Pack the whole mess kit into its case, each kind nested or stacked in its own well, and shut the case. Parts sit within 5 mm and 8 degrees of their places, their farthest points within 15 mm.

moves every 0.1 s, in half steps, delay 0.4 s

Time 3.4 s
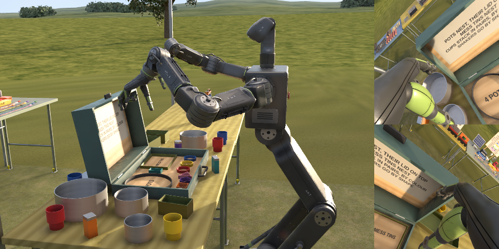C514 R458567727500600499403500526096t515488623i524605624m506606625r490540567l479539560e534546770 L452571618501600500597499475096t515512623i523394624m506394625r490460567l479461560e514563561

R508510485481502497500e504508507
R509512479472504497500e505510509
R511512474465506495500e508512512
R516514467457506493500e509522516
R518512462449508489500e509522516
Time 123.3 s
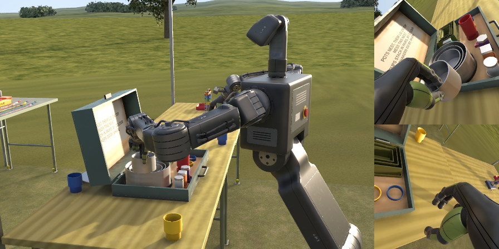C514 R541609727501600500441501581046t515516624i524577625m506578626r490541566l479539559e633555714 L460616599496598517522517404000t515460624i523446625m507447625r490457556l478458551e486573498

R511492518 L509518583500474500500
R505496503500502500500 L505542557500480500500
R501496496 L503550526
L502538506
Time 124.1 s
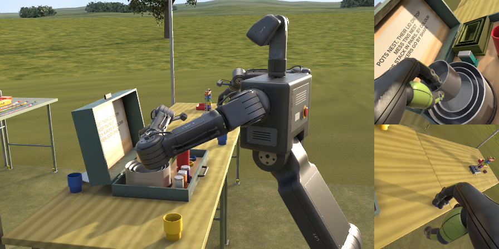C514 R550605744501600499454501589046t515516624i524577625m506578626r490541566l479539559e637557712 L462622634490598514554518418000t515460624i523446625m507447625r490457556l478458551e475590530

hold
hold
R498496494 L498498494
R498496492 Li499506498m499508496
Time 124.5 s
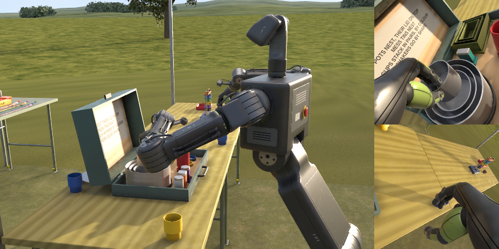C514 R550605744501600499454501589046t515516624i524577625m506578626r490541566l479539559e637557712 L462624633489598515554519418000t515460624i523446625m507447625r490457556l478458551e475590530

hold
hold
R501498498
hold
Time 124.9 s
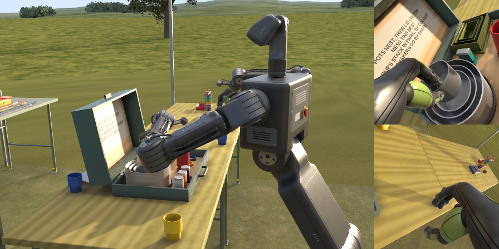C514 R550605744501600499454501589046t515516624i524577625m506578626r490541566l479539559e637557712 L462624633489598515554519418000t515460624i523446625m507447625r490457556l478458551e476590529

L500506500502498501500
L499518502505498505500
L499540504e507516502
L499558504
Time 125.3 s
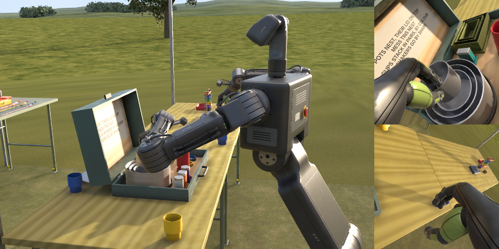C514 R550605744501600499454501589046t515516624i524577625m506578626r490541566l479539559e637557712 L462624633489598515554519418000t515460624i523446625m507447625r490457556l478458551e476590529

L497560505495500497500
L497556503487500491500
L497540503480500487500
L497526503474500482500
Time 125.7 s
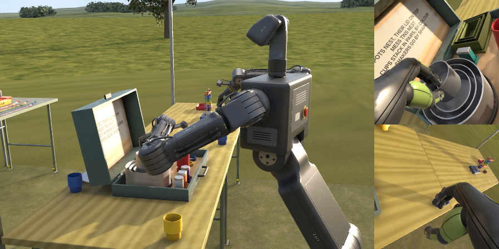C514 R550605744501600499454501589046t515516624i524577625m506578626r490541566l479539559e637557712 L462630634487598517554521419000t515460624i523446625m507447625r490457556l478458551e477594529

L497516505472500481500
L497514503470500481500
L499512502472500483500
L499510502477500484500
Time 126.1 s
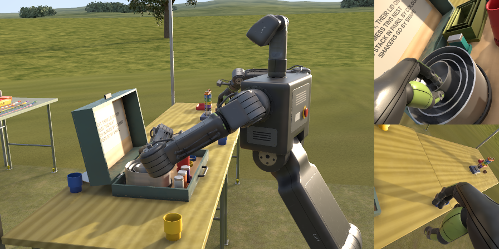C514 R550605744501600499454501589046t515516624i524577625m506578626r490541566l479539559e637557712 L461641635494600506555508417000t515460624i524446625m507447625r490457556l478458551e476595536

L498508501482500488500
L499504498488500493500t501487495m499505497
L499502498493500496500t500494498i500502499m500502499
L500500500t500501500i500499500m500499500
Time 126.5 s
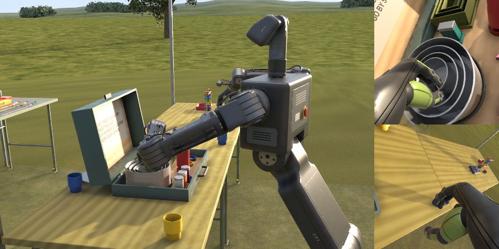C514 R550605744501600499454501589046t515516624i524577625m506578626r490541566l479539559e637557712 L461645635508599485555483418000t515461624i523446625m506447625r490457556l478458551e474592547

L498498501t500502500i500496500m500497500
L498496501t500504499i500495500m500495500
L498488501t500504499i500494500m500493500r500502503l500502502
L499476498503500503500t500503500m500495501r500503504l501502503
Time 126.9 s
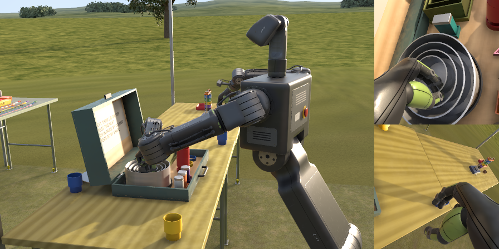C514 R550605744501600499454501589046t515516624i524577625m506578626r490541566l479539559e637557712 L461646635513596477554473420000t515462625i524446625m506447624r490457556l478458551e474592551

L497468503507500504500r500502506l501502505
L491466513510500506500r500501504l500500504
L488476518508500506500l500500502
L487488520505500505500i500501500r500500502l500500502
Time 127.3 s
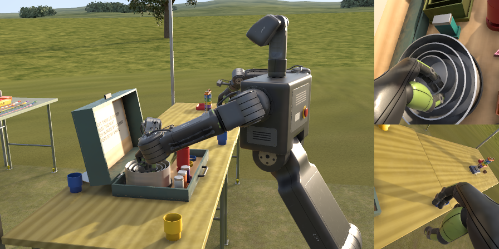C514 R550605744501600499454501589046t515516624i524577625m506578626r490541566l479539559e637557712 L460645636513596477554474420010t515466624i523440625m506441625r490458558l478460552e474591551

L489496513505500503500r500500502
Lr500500502l500500502
Lr500500502
Lr500500502l501500501
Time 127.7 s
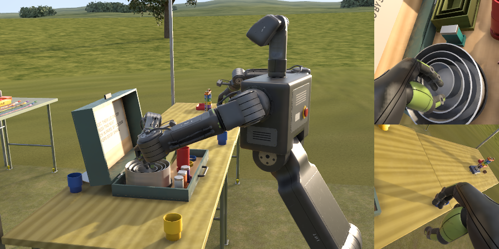C514 R550605744501600499454501589046t515516624i524577625m506578626r490541566l479539559e637557712 L458639639509598483555480419013t515467624i523439625m506439625r490460562l478460557e473590552

hold
L501506498
L500518500
L501524498501500498500e502504501
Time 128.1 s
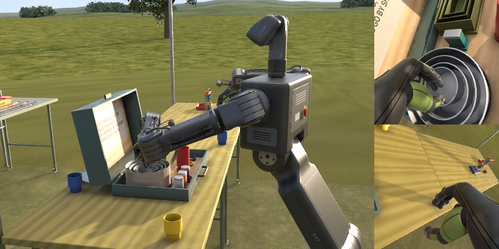C514 R550605744501600499454501589046t515516624i524577625m506578626r490541566l479539559e637557712 L457639641508598484555482418012t515467624i523440625m506439625r490460565l478461559e473590552

L503522495
L503514489
L507504488
L509496487
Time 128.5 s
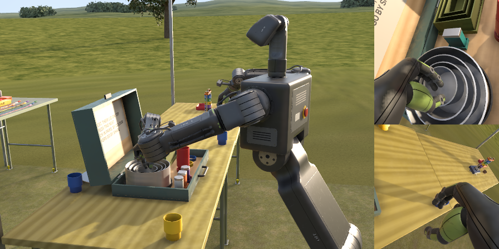C514 R550605744501600499454501589046t515516624i524577625m506578626r490541566l479539559e637557712 L457642641508598484555482418012t515467624i523440625m506439625r490460566l479461559e474591552

L507496488
L504496491
hold
L500496500
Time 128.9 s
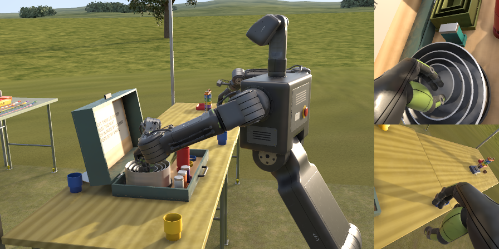C514 R550605744501600499454501589046t515516624i524577625m506578626r490541566l479539559e637557712 L458644640509598485555482418012t515467624i523440625m506439625r490460566l479461559e474591550

L497492505
L497482503
L500470500
L500450494
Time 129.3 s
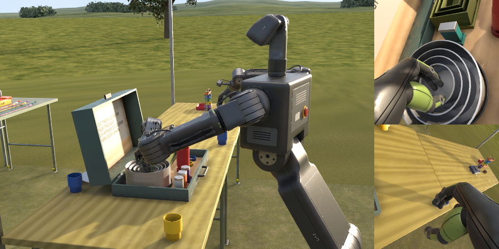C514 R550605744501600499454501589046t515516624i524577625m506578626r490541566l479539559e637557712 L458644638509598485555482418012t515467624i523440625m506439625r490460566l479461559e474591549

L500432485
L502426462503498503500
L503430435505496505500
L502446410507494504500
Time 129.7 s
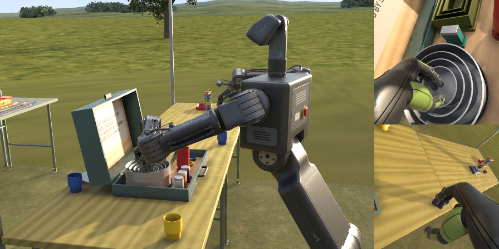C514 R550605744501600499454501589046t515516624i524577625m506578626r490541566l479539559e637557712 L458640639509598485555482418012t515467624i523440625m506439625r490460566l479461559e473589550

L503464398510494506500
L503476393510496506500e520478384
L504478395508496506500
L504478403508494506500
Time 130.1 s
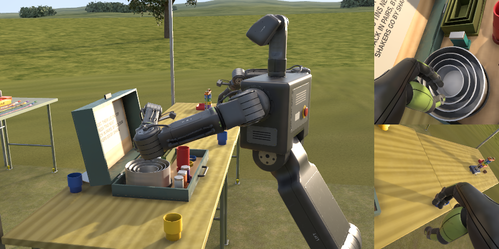C514 R550605744501600499454501589046t515516624i524577625m506578626r490541566l479539559e637557712 L458625630507599488557486419012t515467624i523440625m506439625r490460566l479461559e472584537

L504480416507496504500
L503486435505498503500
L502490454502498501500
L502494477502498501500
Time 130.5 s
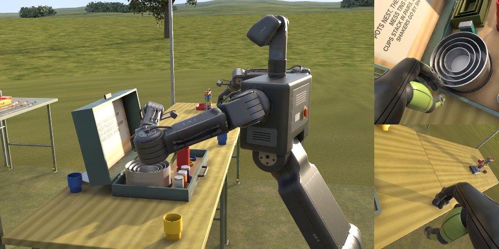C514 R550605743501600499454501589046t515516624i524577625m506578626r490541566l479539559e637557712 L459620608502600495560495420012t515467624i523440625m506439625r490460566l479461559e478579512

L502498491
hold
hold
hold
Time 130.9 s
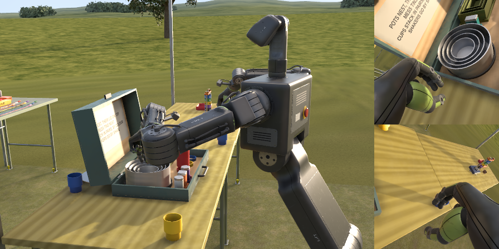C514 R550605743501600499454501589046t515516624i524577625m506578626r490541566l479539559e637557712 L459617596500600499562499422012t515467624i523440625m506439625r490460566l479461559e483574501

B501497503
B502491508
B503483514
B504475521
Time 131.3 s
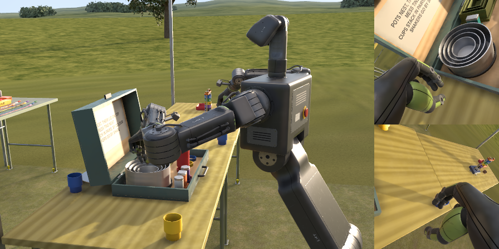C514 R550605744501600499454501589046t515516624i524577625m506578626r490541566l479539559e637557712 L459617596500600499562499422012t515467624i523440625m506439625r490460566l479461559e483574501

B506468527
B508461533
B510455538
L500498500 B511450543
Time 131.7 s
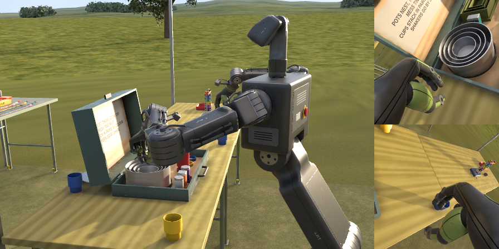C514 R545605747501600500451501587046t515516624i524577625m506578626r490541566l479539559e635557720 L461618596500600500565500424012t515467624i523440625m506439625r490460566l479461559e489574503

B512446547
B513442550
B514440552
B514437554
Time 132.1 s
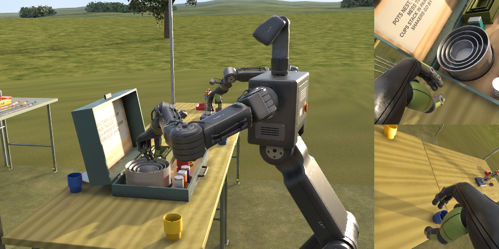C514 R535605761501600499442501581046t515516624i524577625m506578626r490541566l479539559e626557743 L467617601500600499573500432012t515467624i523440625m506439625r490460566l479461559e506574511

B515436555
B515436555
B515437554
B513439553
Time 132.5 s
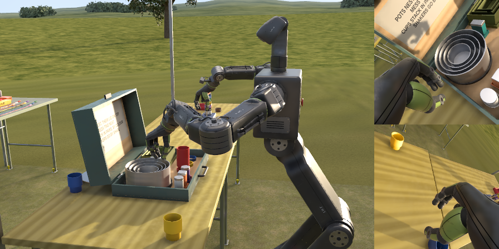C514 R517605776501600500430501571046t515516624i524577625m506578626r490541566l479539559e609557773 L475617608500600499583500444012t515467624i523440625m506439625r490460566l479461559e526574525

B513441551
B512445548
B511450543
B510455539
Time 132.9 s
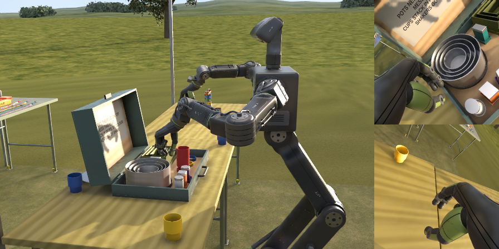C514 R495605790501600499419501559046t515516624i524577625m506578626r490541566l479539559e588557801 L481617617500600499591499458012t515467624i523440625m506439625r490460566l479461559e546574543

B509460534
B507467528
B505474522
B503481516
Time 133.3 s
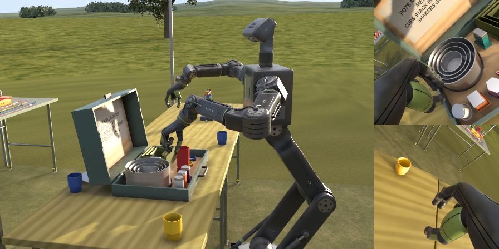C514 R477605797501600500412501547046t515516624i524577625m506578626r490541566l479539559e566557821 L486617624500600499596499471012t515467624i523440625m506439625r490460566l479461559e560574560

B502489510
hold
hold
hold
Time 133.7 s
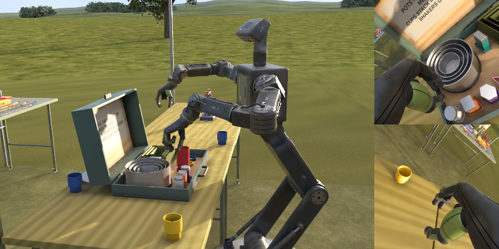C514 R466605801501600500409501541046t515516624i524577625m506578626r490541566l479539559e554557830 L487617629501600499597499478012t515467624i523440625m506439625r490460566l479461559e566574569

hold
hold
hold
hold
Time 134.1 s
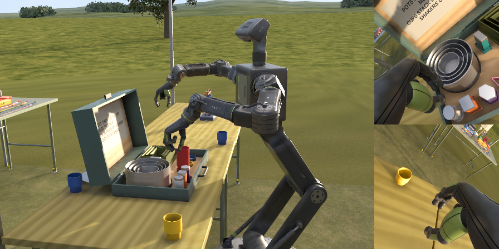C514 R465605800501600500409501540046t515516624i524577625m506578626r490541566l479539559e553557831 L488617628500600500598499478012t515467624i523440625m506439625r490460566l479461559e566574570

hold
hold
R491502496500498500500t500492500i500508500m500508500 L502500485t500508500i500491500m500492500
R475510492t500485500i500515500m500515500 L502502468t500520500i500479500m500480500
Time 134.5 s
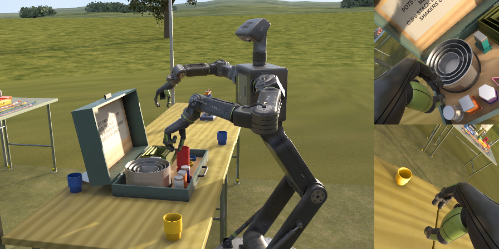C514 R465605801501600500409501541046t515516624i524577625m506578626r490541566l479539559e553557831 L488617629500600499598499478012t515467624i523440625m506439625r490460566l479461559e566574570

R454518490500496500500 L502504448t500530500i500473501m500476501
R436524487500492500500 L501506429i500477500m500477500
R422532482501490502500 L502508410
R413536479501490502500 L503510399
R409538480501490502500e419494454 L502510396500498500500i500499500
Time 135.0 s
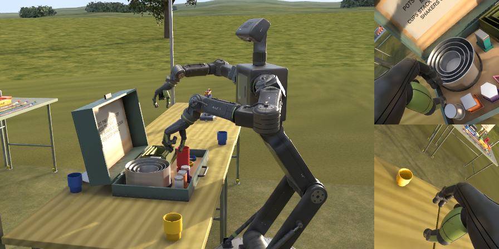C514 R461607800501600500408501539068t515506625i524589626m506589626r490541566l479539559e548555829 L488618624500600499598499478040t515480625i524425625m506425626r490460566l479461559e570573569

R407538480501490502500e419498448 L502510396
R407538480501490502500e421502441 L502508396
R409538480501490502500 L503508398
R412544483501490502500 L503510398
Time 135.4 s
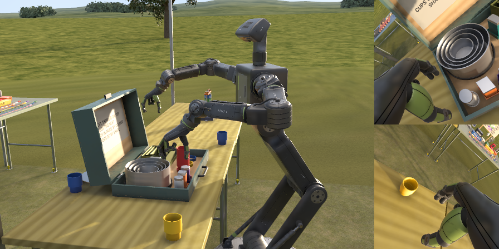C514 R444614796501600500406501533076t515501624i524592625m506592626r490541566l479539559e532554821 L488620605501600500598499478076t515499624i524408625m506408626r490460566l479461559e580568567

R419552485499490502500 L502508396
R445564490 L501508398499498502500
R469566494501498502500 L501510400
R487554499 L503510399
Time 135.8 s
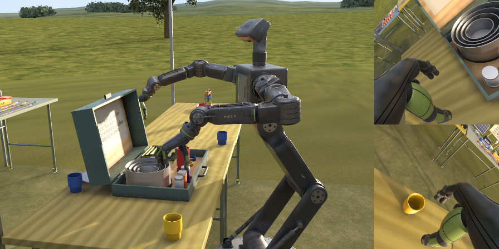C514 R424623792502600500403501525076t515501624i524592625m506592626r490541566l479539559e515557808 L488622583501600500598499479076t515499624i524408626m506408626r490460566l479461559e585565566

R499536502 L503510399
R503518503 L504516401
L501528408e448524506
L502544433e455524509
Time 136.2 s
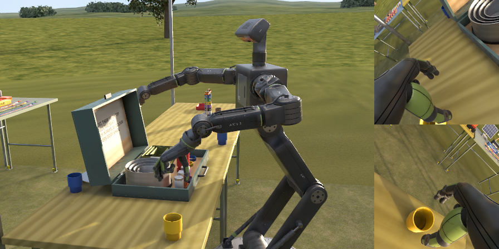C514 R413637790501600500402501522076t515501624i524592625m506592626r490541566l479539559e508566798 L488625560500600500598500480076t515499624i524408626m506408626r490460566l479461559e584567566

L502556462
L504554484
L503536495
L502516501
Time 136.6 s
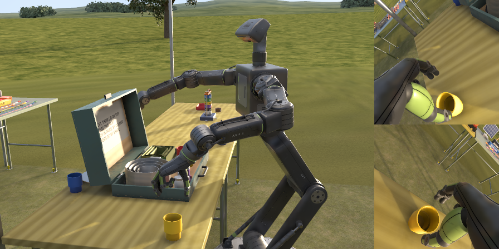C514 R413640790501600500402501522076t515501624i524592625m506592626r490541566l479539559e508567797 L488631539500600501598500479076t515499624i524408626m506408626r490460566l479461559e575572568

R502498501
hold
hold
hold
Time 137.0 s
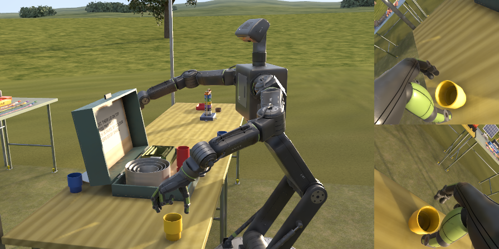C514 R413640790501600500402501522076t515501624i524592625m506592626r490541566l479539559e508567798 L488640536500600500598500479076t515499624i524408626m506408626r490460566l479461559e572576569

hold
R503500503 L501496504
L502494506
hold
R503498503
hold
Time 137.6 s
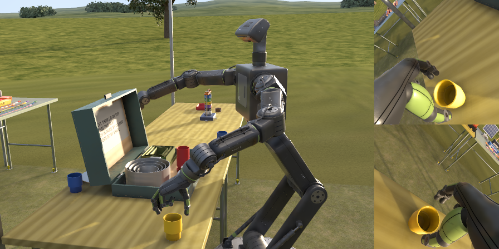C514 R413640790501600500402501522076t515501624i524592625m506592626r490541566l479539559e508567798 L488640537500600500598500479076t515499624i524408626m506408626r490460566l479461559e572576569

hold
L502508501
L502518501
L501528504
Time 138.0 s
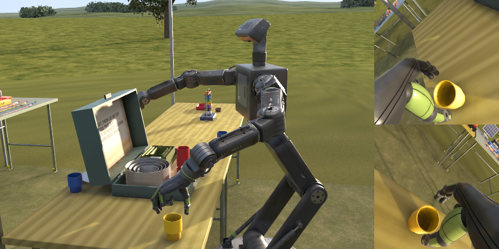C514 R413641790501600500402501522076t515501624i524592625m506592626r490541566l479539559e508567798 L488640537500600500598500480076t515499624i524408626m506408626r490460566l479461559e572575569

L501534504500498500500t500494500i500505500m500506500
L501532504t500488500i500511500m500512500
L502522501t500492500i500505500m500507500
L501510502t500495500i500502500r500500499
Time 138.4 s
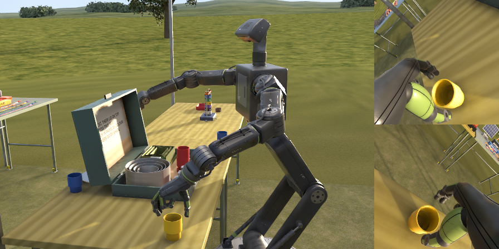C514 R413641790501600500402501522076t515501624i524592625m506592626r490541566l479539559e508567798 L488644537500600500598500480076t515499624i524408626m506408626r490460566l479461559e571577569

Lt501490500i500504500m500504499r500500497l500500498
Lt501484498i500508499m500507498
Lm500508498r500500497l501500497
Lt500485498i499509500m500510499r500500497
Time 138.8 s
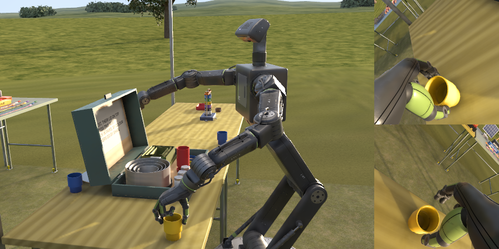C514 R413641790501600500402501522076t515501624i524592625m506592626r490541566l479539559e508567798 L488649537500600500598500480059t515490624i524415626m506416626r490460566l479461559e570580570

Lt500484498i499509500r500500497l501499498
Lr500500497l500500498
Lr500500497l500500498
hold
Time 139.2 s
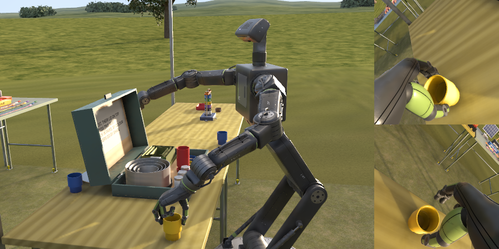C514 R413641790501600500402501522076t515501624i524592625m506592626r490541566l479539559e508567798 L488649537500600500598500480055t515487624i524418625m506417625r490460562l479461556e570580570

L502494501t501485498i499507499r500499498l500499498
L502482501
L501464504
L502438514500502500500t501486499m500508499r499499499l500499499
L504422530500504500500
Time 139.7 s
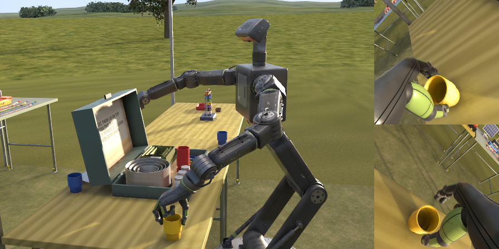C514 R413641790501600500402501522076t515501624i524592625m506592626r490541566l479539559e508567798 L488649537500600500598500480054t515487624i524418626m506418626r490460559l479460553e570580570

L506428560500508500500r500499499l500499499
L509444591500512500500i500506500r500499499
L509460607500514500500
L508468612502516499500
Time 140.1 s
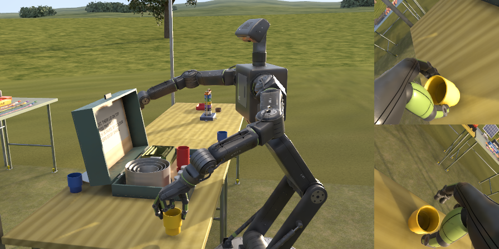C514 R413641790501600500402501522076t515501624i524592625m506592626r490541566l479539559e508567798 L488640539500600500598500479055t515488624i524418625m506418626r490459557l478459552e575574568

L508474612502516499500
L509474614500516500500
L508474612500516500500
L509472614502516499500
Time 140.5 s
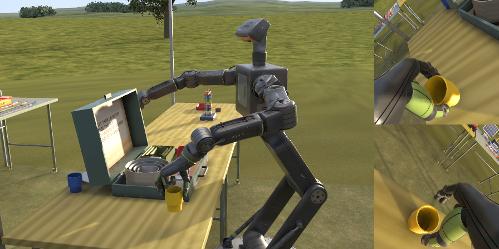C514 R413640790501600500402501522076t515501624i524592625m506592626r490541566l479539559e508567798 L489630557500600499596500471055t515488625i524418626m507418626r490458556l478458551e583567566

L509472614502516499500
L508472612502516499500
L508474612500514500500
L508474612500514500500e468512503
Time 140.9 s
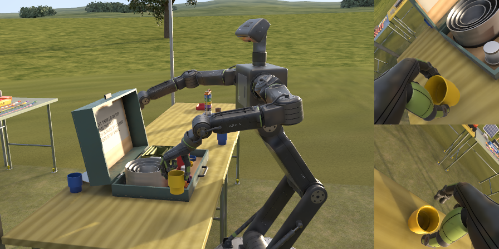C514 R413641790501600500402501522076t515501624i524592625m506592626r490541566l479539559e508567798 L491625581501600499592499460055t515488625i524418626m507418626r490458556l478458551e586565566

L508474612500516500500e459510503
L508474612502516499500e450520508
L510474611502516499500e441528512
L510474611502516499500
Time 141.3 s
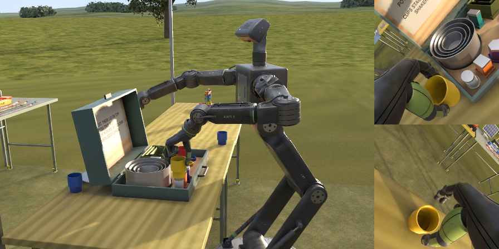C514 R413641790501600500402501522076t515501624i524592625m506592626r490541566l479539559e508567798 L492620605501600499587499451055t515488625i524418626m507418626r490458556l478458551e581567566

L510474611500516500500
L508474612501514502500
L508474612502514501500
L510474611502516499500
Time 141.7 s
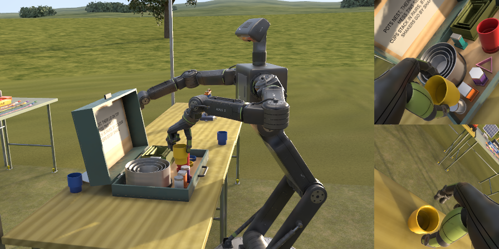C514 R413641790501600500402501522076t515501624i524592625m506592626r490541566l479539559e508567798 L494615629501600499580499441055t515488625i524418626m507418626r490458556l478458551e570572569

L510474611500516500500
L510474609500516500500e404508564
L510474611500516500500e405500570
L510478609500514500500
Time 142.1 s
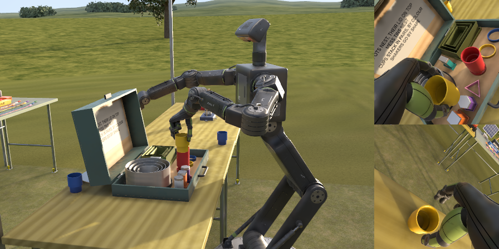C514 R413641791501600500402501522076t515501624i524592625m506592626r490541566l479539559e508567798 L495610653500600500574499432055t515488625i524418626m507418626r490458556l478458551e551578576

L510490611501514502500
L509508607502514501500
L508542589502514499500
L507574569500510500500
